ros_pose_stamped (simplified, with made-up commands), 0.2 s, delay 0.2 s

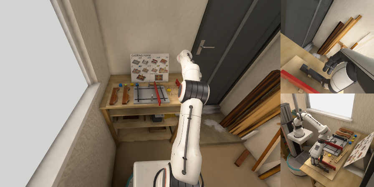R 735 -335 94, 0 0 -100, 1 -100 0, 24, tips 21 44 177, 34 89 178, 9 89 178, -14 57 94, -31 55 84. Camera 27 152 601, 76 -3 -65, -4 -100 0
pose: {position: {x: 0.7346, y: -0.3349, z: 0.0941}, orientation: {x: -1.000, y: -0.007, z: 0.001, w: 0.001}}
gripper: {position: 0.0236}
thumb: {thumb_x: 0.0211, thumb_y: 0.0442, thumb_z: 0.1767}
index: {index_x: 0.0336, index_y: 0.0888, index_z: 0.1784}
middle: {middle_x: 0.0087, middle_y: 0.0894, middle_z: 0.1779}
ring: {ring_x: -0.0138, ring_y: 0.0574, ring_z: 0.0939}
little: {little_x: -0.0306, little_y: 0.0555, little_z: 0.0845}

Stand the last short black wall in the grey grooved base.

pose: {position: {x: 0.7338, y: -0.3346, z: 0.0866}, orientation: {x: -1.000, y: -0.007, z: 0.001, w: 0.001}}
gripper: {position: 0.0238}
thumb: {thumb_x: 0.0212, thumb_y: 0.0440, thumb_z: 0.1767}
middle: {middle_x: 0.0087, middle_y: 0.0895, middle_z: 0.1778}
little: {little_x: -0.0301, little_y: 0.0559, little_z: 0.0840}
